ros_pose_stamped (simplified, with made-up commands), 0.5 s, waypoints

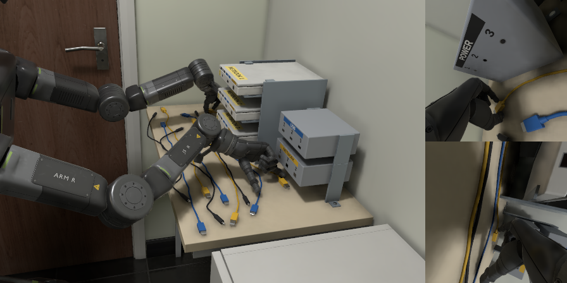R 742 -112 20, 40 -74 -53, 86 50 -5, 72, tips 15 -12 123, 15 105 124, 6 43 74, -10 40 66, -22 39 60. L 725 414 16, -13 36 -92, -87 -49 -7, 12, tips 14 -28 124, 15 -66 125, 6 -44 75, -10 -40 67, -22 -39 60. Base. Camera 330 -893 576, 27 85 -46, 96 -28 4
right_pose: {position: {x: 0.7416, y: -0.1119, z: 0.0202}, orientation: {x: 0.425, y: 0.766, z: -0.260, w: 0.406}}
right_gripper: {position: 0.0717}
right_thumb: {thumb_x: 0.0151, thumb_y: -0.0123, thumb_z: 0.1230}
right_index: {index_x: 0.0151, index_y: 0.1054, index_z: 0.1237}
right_middle: {middle_x: 0.0062, middle_y: 0.0434, middle_z: 0.0741}
right_ring: {ring_x: -0.0099, ring_y: 0.0401, ring_z: 0.0661}
right_little: {little_x: -0.0215, little_y: 0.0392, little_z: 0.0599}
left_pose: {position: {x: 0.7252, y: 0.4136, z: 0.0157}, orientation: {x: -0.851, y: 0.488, z: 0.147, w: 0.127}}
left_gripper: {position: 0.0115}
left_thumb: {thumb_x: 0.0139, thumb_y: -0.0281, thumb_z: 0.1239}
left_index: {index_x: 0.0149, index_y: -0.0656, index_z: 0.1254}
left_middle: {middle_x: 0.0065, middle_y: -0.0436, middle_z: 0.0747}
left_ring: {ring_x: -0.0099, ring_y: -0.0403, ring_z: 0.0665}
left_little: {little_x: -0.0216, little_y: -0.0390, little_z: 0.0595}
base: {forward: 0.0000, left: 0.0000, turn_left: 0.000}

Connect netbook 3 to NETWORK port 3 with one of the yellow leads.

right_pose: {position: {x: 0.7443, y: -0.1115, z: 0.0131}, orientation: {x: 0.425, y: 0.766, z: -0.260, w: 0.407}}
right_gripper: {position: 0.0718}
right_thumb: {thumb_x: 0.0149, thumb_y: -0.0120, thumb_z: 0.1231}
right_index: {index_x: 0.0155, index_y: 0.1057, index_z: 0.1242}
right_middle: {middle_x: 0.0066, middle_y: 0.0432, middle_z: 0.0740}
right_ring: {ring_x: -0.0099, ring_y: 0.0401, ring_z: 0.0659}
right_little: {little_x: -0.0213, little_y: 0.0393, little_z: 0.0599}
left_pose: {position: {x: 0.7240, y: 0.4135, z: 0.0076}, orientation: {x: -0.851, y: 0.488, z: 0.149, w: 0.125}}
left_gripper: {position: 0.0126}
left_thumb: {thumb_x: 0.0157, thumb_y: -0.0268, thumb_z: 0.1246}
left_index: {index_x: 0.0144, index_y: -0.0658, index_z: 0.1254}
left_middle: {middle_x: 0.0062, middle_y: -0.0437, middle_z: 0.0741}
left_ring: {ring_x: -0.0108, ring_y: -0.0404, ring_z: 0.0660}
left_little: {little_x: -0.0214, little_y: -0.0389, little_z: 0.0602}
base: {forward: 0.0000, left: 0.0001, turn_left: 0.000}
